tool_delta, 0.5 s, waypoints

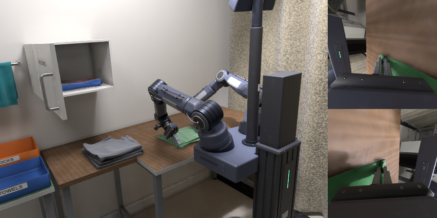R 259 643 1558, 45 66 -61, 38 -76 -53, 6. L 55 642 1408, 44 66 -61, -39 75 53, 4. Base. Camera 665, -2 28 96, 100 6 0

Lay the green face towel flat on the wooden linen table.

R500505501500500500509 L500500500500500500496 B500500500
